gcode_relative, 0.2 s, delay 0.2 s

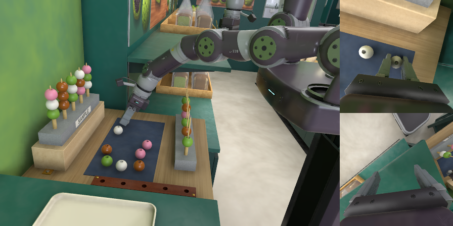R 219 -405 259, 0 0 -100, 43 90 0, 94. L 598 -143 -8, 44 4 -90, 8 -100 0, 31. Base. Camera 393 740 450, 3 -91 -42, -99 -8 9

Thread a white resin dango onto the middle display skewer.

T2 G91 G1 X-0.5 Y0.5 Z13.7 A0.0 B0.0 C0.0 S0.0
